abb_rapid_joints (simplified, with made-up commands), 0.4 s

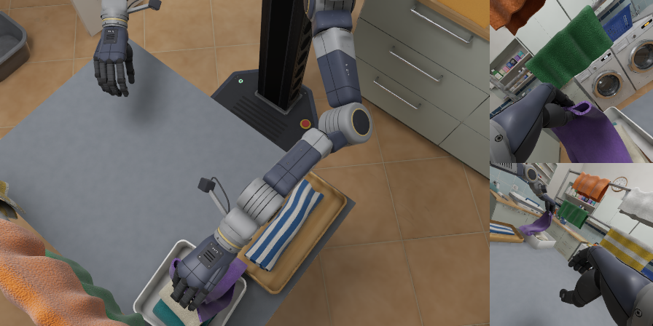R joints 65 63 -82 121 54 -43 23, 491 -92 191, 35 38 -86, 74 45 50, 50, tips 15 15 124, 21 80 125, 4 80 125, -12 80 122, -28 82 109. L joints 40 76 -54 53 61 -43 -6, 768 346 231, 47 -5 -88, -88 10 -47, 1, tips 14 -47 124, 21 -61 128, 4 -65 127, -13 -68 122, -28 -75 109. Torso joints 543. Base. Camera 766 494 1099, -30 -23 -93, -61 79 0
T_ROB_R: MoveAbsJ [65.2,63.2,-82.4,120.5,53.8,-43.2,23.4], v10, fine, tool0;
T_ROB_R: g_MoveTo 50.2;
T_ROB_R: Set_thumb [15.1,14.5,124.1];
T_ROB_R: Set_index [21.0,79.8,125.4];
T_ROB_R: Set_middle [3.7,79.6,125.3];
T_ROB_R: Set_ring [-12.2,79.6,121.8];
T_ROB_R: Set_little [-27.7,81.8,109.1];
T_ROB_L: MoveAbsJ [40.4,76.2,-54.3,52.8,60.9,-42.9,-5.5], v10, fine, tool0;
T_ROB_L: g_MoveTo 0.8;
T_ROB_L: Set_thumb [14.2,-46.8,124.2];
T_ROB_L: Set_index [20.5,-60.6,128.0];
T_ROB_L: Set_middle [4.0,-64.6,126.6];
T_ROB_L: Set_ring [-12.7,-67.8,121.9];
T_ROB_L: Set_little [-27.8,-75.3,109.1];
Set_torso [542.6];
Set_base [0.0,0.0,0.0];

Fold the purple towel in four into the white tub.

T_ROB_R: g_MoveTo 50.1;
T_ROB_R: Set_thumb [14.9,14.0,123.8];
T_ROB_R: Set_middle [4.2,79.8,125.8];
T_ROB_R: Set_little [-27.7,82.0,109.1];
T_ROB_L: MoveAbsJ [40.4,76.3,-54.3,52.8,60.7,-43.0,-5.3], v10, fine, tool0;
T_ROB_L: g_MoveTo 0.0;
T_ROB_L: Set_thumb [19.4,-80.5,105.5];
T_ROB_L: Set_index [19.3,-32.2,116.3];
T_ROB_L: Set_middle [3.6,-61.5,126.1];
T_ROB_L: Set_ring [-12.7,-67.9,122.0];
T_ROB_L: Set_little [-27.7,-75.3,109.1];
Set_base [-0.1,0.2,0.0];
